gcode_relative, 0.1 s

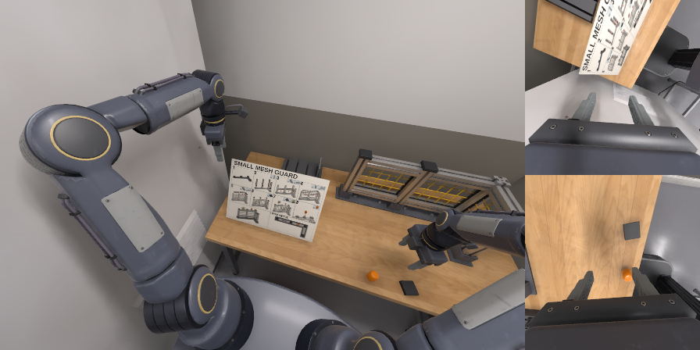R 414 -388 164, 0 1 -100, -98 -21 0, 70. L 475 311 401, 0 0 -100, -95 -32 0, 60. Base. Camera 47 24 838, 63 20 -75, 31 -95 0

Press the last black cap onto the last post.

T1 G91 G1 X-10.3 Y-16.3 Z-14.9 A-0.2 B0.0 C0.9 S70.1
